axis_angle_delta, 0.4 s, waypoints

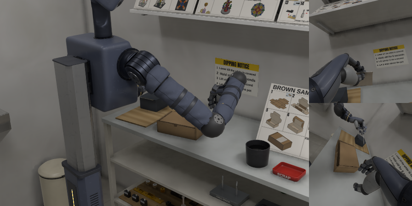R 506 -184 163, 4 17 -99, 19 97 17, 40, tips 15 19 124, 21 75 125, 4 74 125, -13 75 122, -27 77 110. L 492 165 189, 82 -32 -48, -57 -31 -76, 0, tips 14 -41 123, 24 -50 125, 6 -56 123, -10 -43 56, -22 -42 51. Base. Camera -806 -1396 878, 58 73 -36, 77 -63 -4

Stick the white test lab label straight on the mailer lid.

right position: 0.0 0.0 0.0; rotation: 0.99 0.15 0.07 0.1; gripper: 4.1; thumb: 0.0 0.1 0.0; index: 0.0 0.0 0.0; middle: 0.0 0.0 0.0; little: 0.0 0.0 0.0
left position: -1.0 -9.4 -0.7; rotation: -0.82 0.21 0.53 5.7; thumb: 0.3 -0.7 -0.2; index: -0.2 0.4 -0.1; middle: 0.0 0.4 -0.2; ring: 0.0 0.0 0.0; little: 0.0 0.0 0.0
base: 0.0 0.0 0.0
